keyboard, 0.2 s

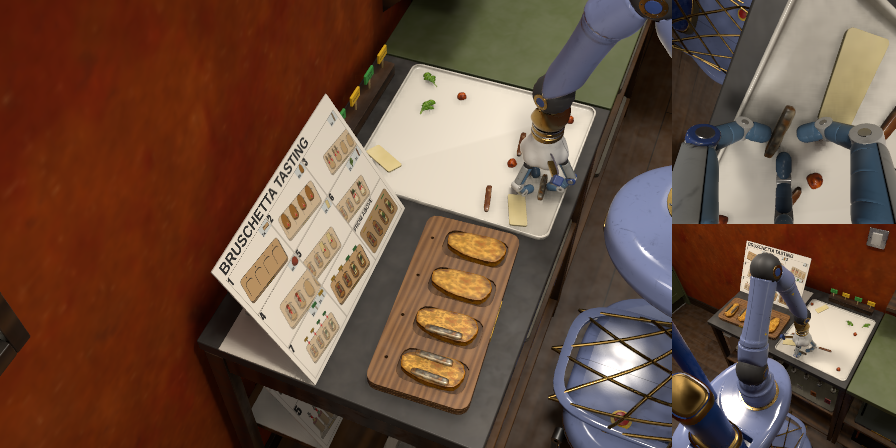R 314 1306 1107, 1 100 0, -91 1 42, 31, tips 0 -24 132, 21 12 132, -21 12 132. Base. Camera 1309, -6 78 62, 100 7 0

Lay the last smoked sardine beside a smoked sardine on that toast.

> r1
